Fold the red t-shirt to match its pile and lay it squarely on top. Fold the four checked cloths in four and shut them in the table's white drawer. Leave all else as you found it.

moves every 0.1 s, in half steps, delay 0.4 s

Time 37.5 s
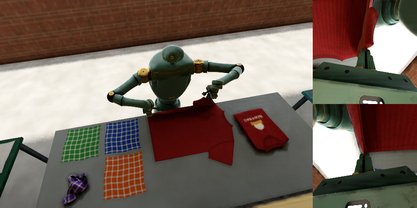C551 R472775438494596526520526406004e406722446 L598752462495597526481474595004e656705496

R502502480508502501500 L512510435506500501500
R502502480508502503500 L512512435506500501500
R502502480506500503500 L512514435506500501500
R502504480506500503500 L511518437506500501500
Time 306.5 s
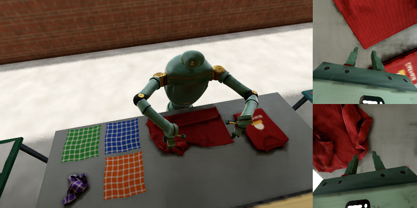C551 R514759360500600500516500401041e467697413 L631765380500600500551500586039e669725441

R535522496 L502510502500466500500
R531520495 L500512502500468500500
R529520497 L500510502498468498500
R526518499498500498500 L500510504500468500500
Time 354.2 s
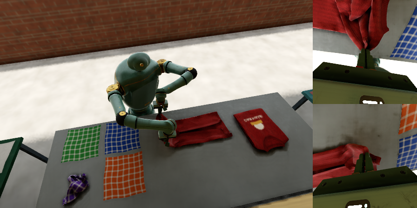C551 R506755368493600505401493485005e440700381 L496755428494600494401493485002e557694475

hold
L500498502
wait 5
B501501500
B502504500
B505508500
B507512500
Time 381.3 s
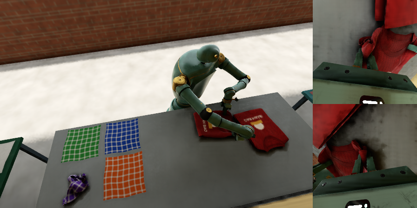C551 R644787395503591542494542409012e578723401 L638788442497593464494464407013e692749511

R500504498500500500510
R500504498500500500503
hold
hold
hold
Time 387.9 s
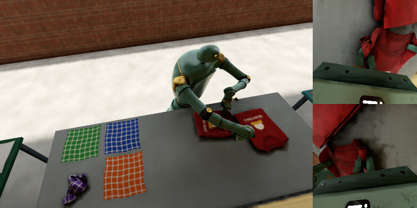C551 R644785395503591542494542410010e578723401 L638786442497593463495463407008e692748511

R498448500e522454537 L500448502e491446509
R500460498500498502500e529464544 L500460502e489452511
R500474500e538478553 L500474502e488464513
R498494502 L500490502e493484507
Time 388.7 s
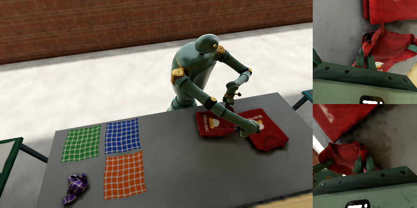C551 R644770395503591541494541409010e585708414 L638771442497593463495463407007e689730515

hold
hold
hold
hold
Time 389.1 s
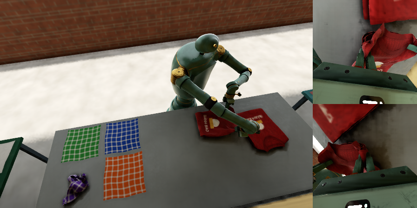C551 R644770395503591542494542409010e585709414 L638771442497593463495463407007e689731515

hold
R492488501498500502500 L500488502502500500500
R484476502494502501500 L500474504504502498500
R473458505490502501500 L499456506506504499500
R465446508488502501500 L501444508508504499500
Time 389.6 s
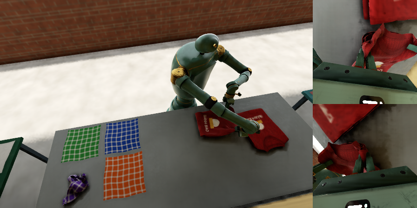C551 R644770395503591541494542409010e585709414 L638771442497593464495463407007e689731515

R462440512488502501500 L501438508508502499500
R462440512488504501500 L499440508508504499500
R465440510490508501500 L499440508508508499500
R465440510494514503500 L499440508508514499500
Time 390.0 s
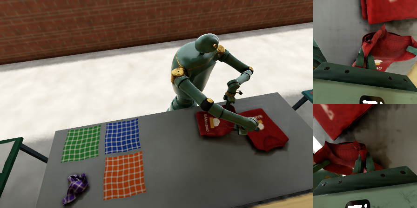C551 R639763395503594535493535407010e572702404 L639763443497594467492467406007e691724513

R466440512496516504500 L497440508506516499500
R466440512494518501500 L497442508506516499500e501458490
R464440512494518501500 L497442510506516499500e499460490
R464440512496518502500e458458495 L495442509506518499500e501458492
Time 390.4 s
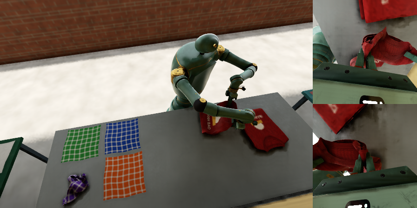C551 R632751398504596528487528405010e560693399 L638751445496596472486472405008e692713509

R466438514496518504500e462458498 L497442508506518499500e499454492
R468438518496518502500 L499442510504518496500e497454494
R469442523494518501500 L499442512504518496500
R469442525494520499500 L500444514503520494500
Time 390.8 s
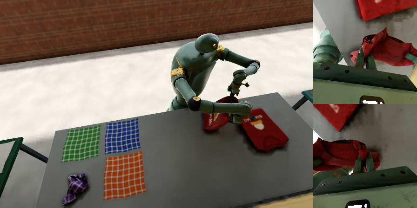C551 R625739400507597524474525407010e550686397 L637739446494597476474475406008e692704508

R469444527494520499500 L502446514503520494500
R469444529496520500500 L506446517503518494500
R470446533496520498500 L506448519503518494500
R472446537494522497500 L507450523501520494500e501466510
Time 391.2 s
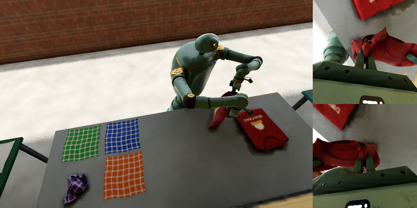C551 R618726405510598518461521410010e542679397 L637726449493598480459479411007e692695507

R477448542494522499500 L507450525501520494500e501472510
R481450544494522499500 L509452527501520492500
R486454549494520497500 L509454529499520492500
R488456551494518495500 L508458531497518494500e506460531
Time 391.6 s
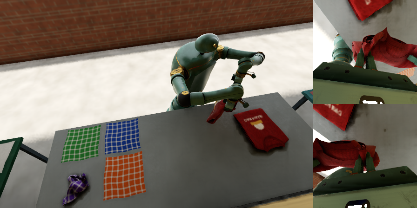C551 R613715412515598513448519417010e535675397 L639715452494598481446481418007e692687509

R490458555494516495500 L510462535497516494500e510460539
R489462557496516496500 L512464540497516494500
R491466561497516494500 L511466542497516494500
R491470559495516493500 L513470542495514493500
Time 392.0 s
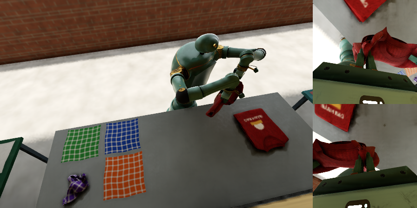C551 R610707421518598507439517423010e533670399 L640707457496598480436482425007e693680513

R490476549496514496500 L510478535496512496500
R492484537498510498500 L507484527498508496500
R495492522 L504492515
L501496506500502498500
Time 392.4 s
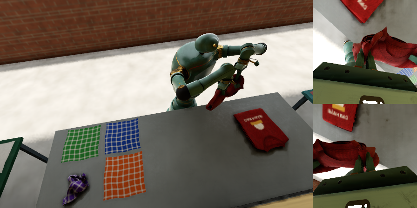C551 R609700434524597500430517430009e534665401 L643700467498597476426482435007e696675522

hold
L500500500
hold
hold
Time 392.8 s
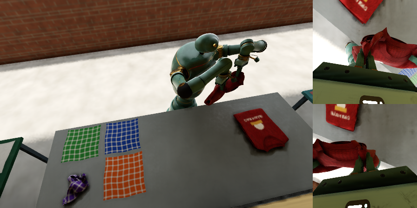C551 R608698437525597499429518432009e535663402 L644698469499597476424483437007e696673525

hold
hold
hold
hold
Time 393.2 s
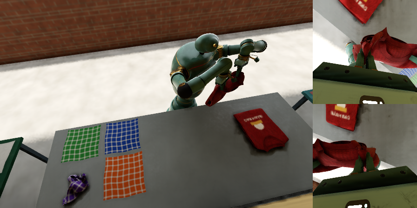C551 R608698437525597499429518432009e535663402 L644699469499597476424483437007e696674525

hold
hold
hold
hold
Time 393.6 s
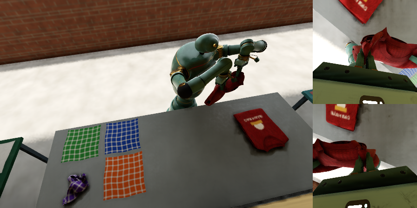C551 R608698437525597499429518432009e535663402 L644699469499597476424483437007e696674525

hold
B501503498
B503509494
B505518488
B508527482
B511536476
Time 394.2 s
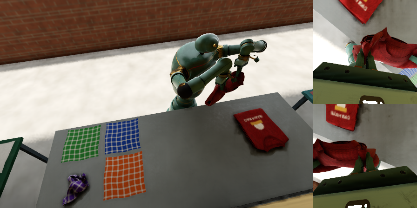C551 R608698437525597499429518432009e535663402 L644699469499597476424483437007e697674525

B514544471
B517551466
B519557462
B521562458
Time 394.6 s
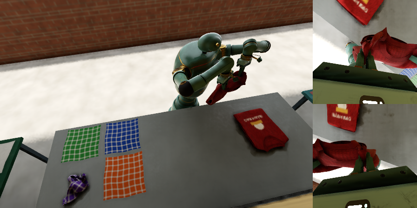C551 R614698440525597498425518436009e539663408 L651698470498597476421483441007e707674523

B522566456
B523567455
B523568454
B523568454
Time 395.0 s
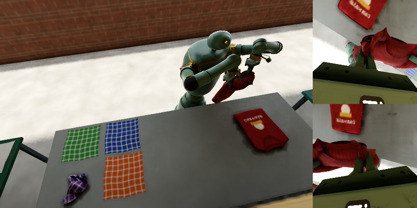C551 R627698443524597496419518444009e550663420 L667699469495597476415483450007e729674516

B522566455
B521563458
B519559461
B517553465
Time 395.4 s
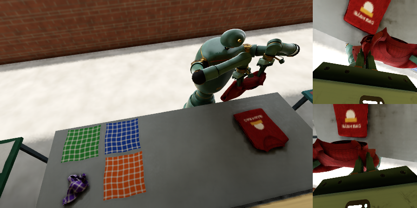C551 R644698446523597492412518456009e564663433 L687699466492597477409483462007e754674505

B515547468
B513540474
L498498500 B510531479
B507522485
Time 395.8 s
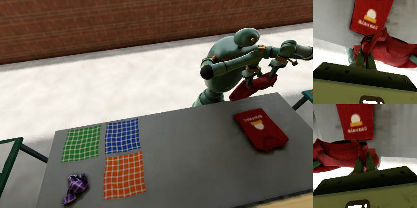C551 R659698447522597490408518466009e578663443 L704699462489597478405483472007e775674492

B504513492
hold
hold
hold
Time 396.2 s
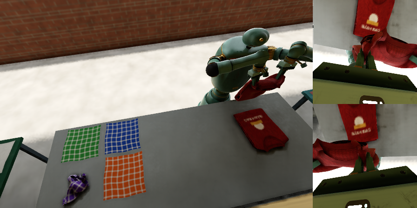C551 R667699446521597488406518472009e586663447 L714699458487597479404483478007e785674484

R500500502500500500500
hold
hold
hold
